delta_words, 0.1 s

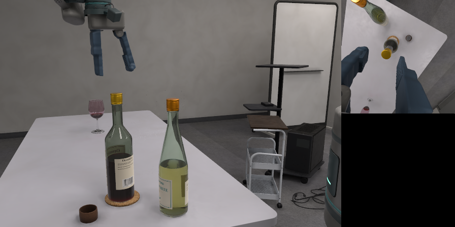R -175 49 757, 0 100 1, -90 0 -43, 66. Camera 417, 0 21 98, 100 1 0

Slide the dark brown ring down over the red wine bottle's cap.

R left 26 up 2 near 32 cw 2
